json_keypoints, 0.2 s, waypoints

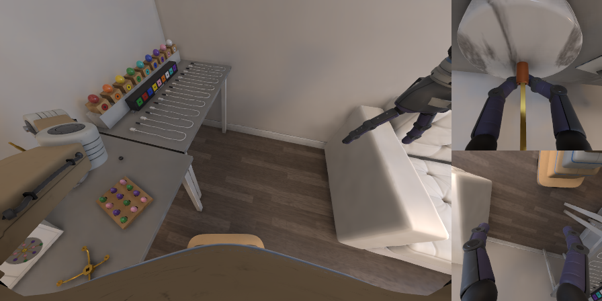R 340 -373 303, 0 0 -100, 0 100 0, 126, tips 0 -74 146, 0 74 147. L 390 685 55, -7 65 -76, -99 -11 0, 0, tips 0 2 143, 0 -7 147. Base. Head 0 53. Camera 97 4 581, 60 0 -80, 0 -100 0
{"right": {"points": [340.2, -372.9, 422.8, 339.9, -446.1, 302.9, 339.9, -300.0, 302.7], "thumb": [0.0, -74.4, 146.1], "index": [0.0, 73.6, 146.7]}, "left": {"points": [398.7, 607.3, 145.6, 380.2, 683.9, 54.6, 400.1, 686.1, 54.6], "thumb": [0.0, 2.0, 143.5], "index": [0.0, -7.0, 147.3]}, "base": [0.0, 0.0, 0.000], "head": [-0.001, 0.926]}

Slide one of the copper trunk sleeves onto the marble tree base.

{"right": {"points": [339.8, -374.7, 422.3, 339.7, -447.6, 302.3, 339.7, -301.5, 302.4]}, "left": {"points": [400.1, 587.6, 145.3, 381.5, 663.1, 53.3, 401.4, 665.3, 53.3], "thumb": [0.0, -22.8, 125.8], "index": [0.0, 35.2, 113.7]}, "base": [0.0, -0.1, 0.000]}
